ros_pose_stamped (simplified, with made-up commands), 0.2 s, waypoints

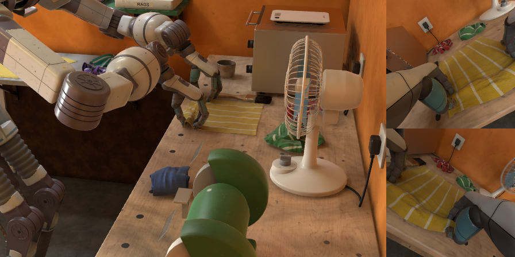R 638 49 869, 0 0 -100, 100 0 0, 18, tips 22 44 150, 30 81 153, 6 83 153. L 652 280 870, -2 -1 -100, -100 1 2, 12, tips 22 -42 153, 30 -74 154, 6 -76 154. Base. Camera 956 -1598 1614, -16 89 -42, 98 18 1
right_pose: {position: {x: 0.6379, y: 0.0486, z: 0.8691}, orientation: {x: 0.708, y: 0.706, z: 0.000, w: 0.001}}
right_gripper: {position: 0.0181}
right_thumb: {thumb_x: 0.0221, thumb_y: 0.0437, thumb_z: 0.1505}
right_index: {index_x: 0.0297, index_y: 0.0811, index_z: 0.1531}
right_middle: {middle_x: 0.0063, middle_y: 0.0833, middle_z: 0.1529}
left_pose: {position: {x: 0.6519, y: 0.2802, z: 0.8702}, orientation: {x: 0.705, y: -0.709, z: -0.002, w: 0.011}}
left_gripper: {position: 0.0123}
left_thumb: {thumb_x: 0.0215, thumb_y: -0.0425, thumb_z: 0.1527}
left_index: {index_x: 0.0297, index_y: -0.0743, index_z: 0.1539}
left_middle: {middle_x: 0.0059, middle_y: -0.0762, middle_z: 0.1539}
base: {forward: 0.0000, left: 0.0000, turn_left: 0.000}

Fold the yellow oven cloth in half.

right_pose: {position: {x: 0.6408, y: 0.0489, z: 0.8671}, orientation: {x: 0.708, y: 0.706, z: -0.001, w: 0.000}}
right_gripper: {position: 0.0147}
right_thumb: {thumb_x: 0.0224, thumb_y: 0.0450, thumb_z: 0.1509}
right_index: {index_x: 0.0297, index_y: 0.0791, index_z: 0.1531}
right_middle: {middle_x: 0.0063, middle_y: 0.0813, middle_z: 0.1529}
left_pose: {position: {x: 0.6524, y: 0.2804, z: 0.8685}, orientation: {x: 0.705, y: -0.709, z: -0.003, w: 0.012}}
left_gripper: {position: 0.0133}
left_thumb: {thumb_x: 0.0220, thumb_y: -0.0429, thumb_z: 0.1528}
left_index: {index_x: 0.0297, index_y: -0.0747, index_z: 0.1543}
left_middle: {middle_x: 0.0059, middle_y: -0.0765, middle_z: 0.1542}
base: {forward: -0.0001, left: -0.0002, turn_left: 0.000}
